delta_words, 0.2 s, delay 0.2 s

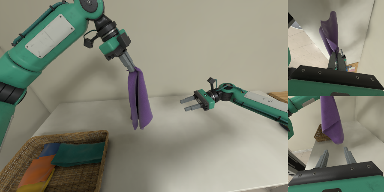R 215 363 413, -94 34 -8, -9 -1 100, 48. L -48 151 394, 47 88 8, 30 -24 92, 5. Base. Head -5 36. Camera 645, 0 59 81, 100 0 0

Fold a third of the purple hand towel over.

R right 0 tipaway 0 L right 5 down 3 near 4 tipaway 6 cw 14 tipleft 2 close 5 B500500500 E500500
